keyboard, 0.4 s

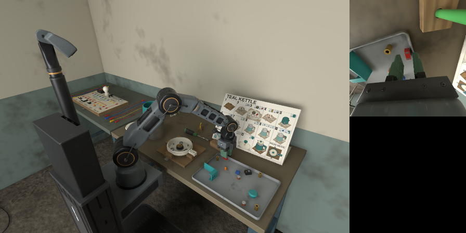R 241 692 834, 0 100 1, 77 -1 64, 24. Base. Camera 736, -3 47 88, 100 6 0

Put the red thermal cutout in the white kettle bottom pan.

> f12 s1
